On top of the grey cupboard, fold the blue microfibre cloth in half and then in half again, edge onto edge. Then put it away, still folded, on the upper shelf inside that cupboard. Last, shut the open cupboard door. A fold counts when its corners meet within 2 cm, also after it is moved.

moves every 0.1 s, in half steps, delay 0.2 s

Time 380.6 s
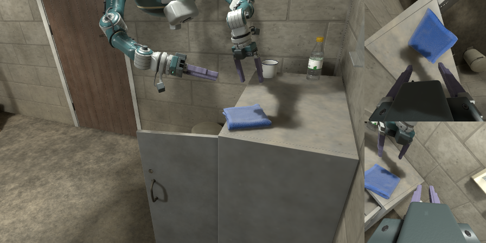C529 R521571451595528488507441420020e434536501 L559594491530595501430522568070e556529543

L489564522483508465500e464570539
L480556521478510469500e463566545
L470548520475512471500e460564552
L462538522472512473500e457560557
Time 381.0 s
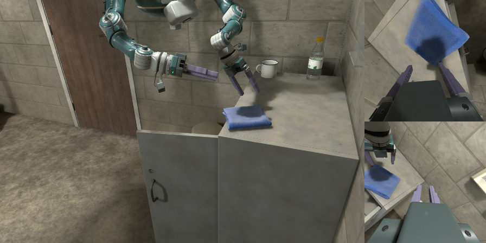C529 R521571451595528488507441420020e433536501 L558608495551586491440543568070e550542549

L453528523471512476500e453554559
L447516525469512480500e454548561
L442506525469510483500e454542563
L441496527466510487500e454536563
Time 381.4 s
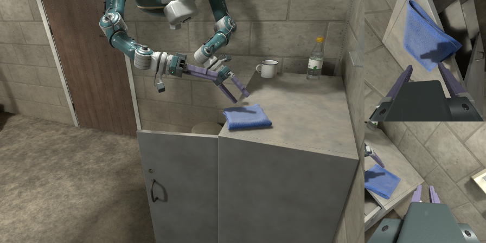C529 R521571451595528488507441420020e434536501 L550615500563572472454564562070e542554560

L441488527468508488500e456528562
L442480525469508490500e458522558
L445474526470508492500e461516556
L449470525474506494500e465510551
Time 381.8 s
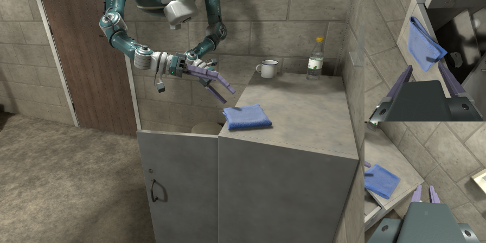C529 R521571451595528488507441420020e434536501 L539614505567559454464579549070e533561572

L455470524475506495500e469506546
L463472521479504498500e471504539
L469476519483502497500e477502533
L477478513486502497500e481502525
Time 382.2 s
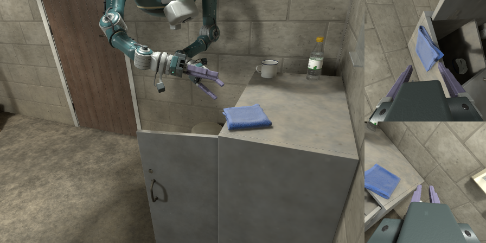C529 R521571451595528488507441420020e434536501 L529609510566547442469588536070e526564582

L482484510e488500518
L492490506494502499500e494500512
L497496502
hold
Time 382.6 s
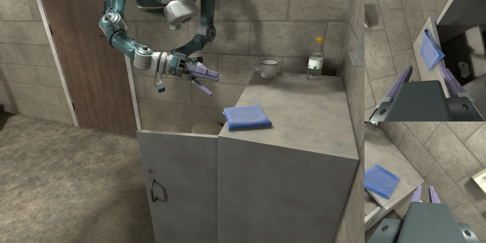C529 R521571451595528488507441420020e434536501 L525605512566542438470591529070e522564587

L500500500
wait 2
R500504500 L500504500
R500514500e497512499 L500514500e499514498
R500528500e496528501 L500528500e499530498
R500542500e497544499 L500542500e499544498
